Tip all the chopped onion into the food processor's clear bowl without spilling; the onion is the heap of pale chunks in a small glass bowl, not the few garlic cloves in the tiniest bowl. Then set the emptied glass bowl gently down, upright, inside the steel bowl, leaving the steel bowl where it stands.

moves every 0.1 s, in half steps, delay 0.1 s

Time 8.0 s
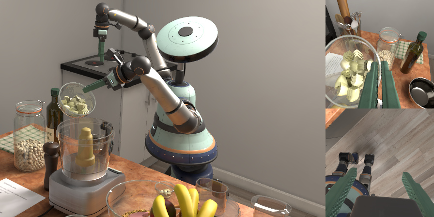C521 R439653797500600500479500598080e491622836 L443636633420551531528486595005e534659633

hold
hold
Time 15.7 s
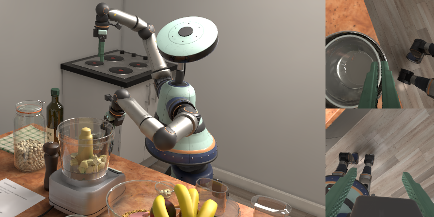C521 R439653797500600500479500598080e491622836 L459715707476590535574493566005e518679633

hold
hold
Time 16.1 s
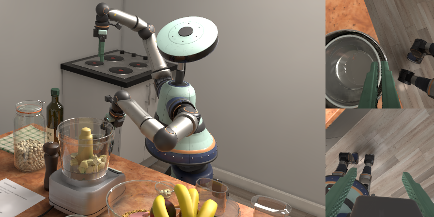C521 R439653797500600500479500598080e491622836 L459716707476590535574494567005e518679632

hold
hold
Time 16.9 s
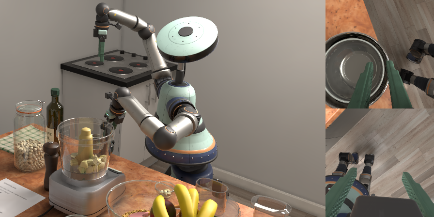C521 R439653797500600500479500598080e491622836 L459711707476590535574494567027e518678633

L507424490500500500540e497466508
L508426488500500500539e500466507
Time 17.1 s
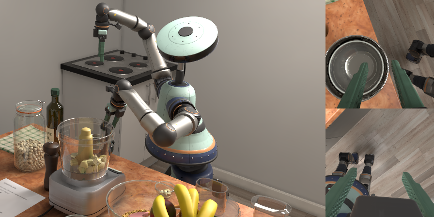C521 R439653797500600500479500598080e491622836 L460702706476590535574494567045e517675633

L510428485
L509440487
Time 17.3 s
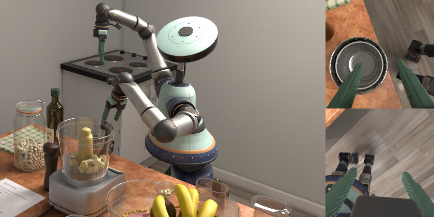C521 R439653797500600500479500598080e491622836 L460696705476590535574494567059e517672634

L507458490
L504478493
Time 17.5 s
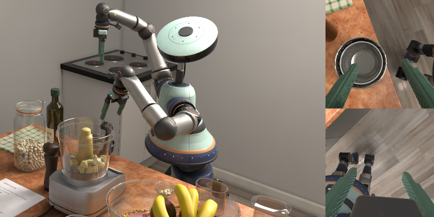C521 R439653797500600500479500598080e491622836 L461688703476590535574494567080e517669634

hold
hold
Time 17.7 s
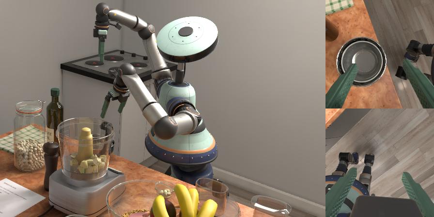C521 R439653797500600500479500598080e491622836 L462686702476590535574494566080e517668635

hold
hold
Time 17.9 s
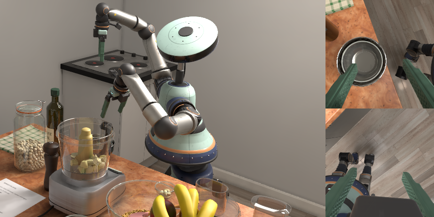C521 R439653797500600500479500598080e491622836 L462686702476590535574494566080e517668635

hold
hold
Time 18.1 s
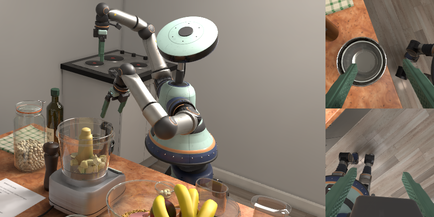C521 R439653797500600500479500598080e491622836 L462686702476590535574494567080e517668635

hold
hold
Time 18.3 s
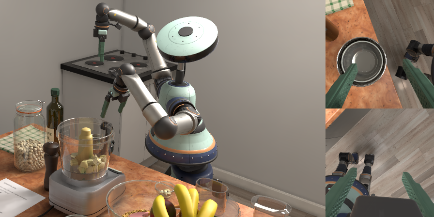C521 R439653797500600500479500598080e491622836 L462686702476590535574494567080e517668635

hold
hold
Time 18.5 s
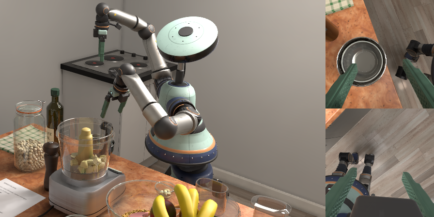C521 R439653797500600500479500598080e491622836 L462686702476590535574494567080e517668635

done
